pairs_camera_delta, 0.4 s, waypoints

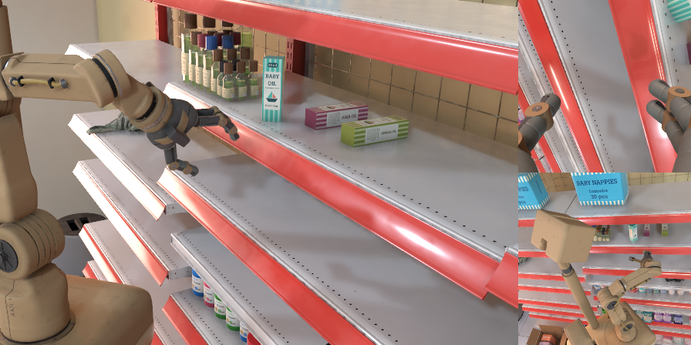R -75 -35 928, 54 37 76, 70 -69 -16, 70, tips 0 -43 123, 10 41 123, -10 41 123. Camera 1666, 2 -93 -36

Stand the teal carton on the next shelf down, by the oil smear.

position x=+14 y=-42 z=+39 rotation rx=+19.7 ry=+16.6 rz=+1.6 grip=+2 thumb thumb_x=+0 thumb_y=+0 thumb_z=+0 index index_x=+0 index_y=+2 index_z=+0 middle middle_x=+0 middle_y=+2 middle_z=+0
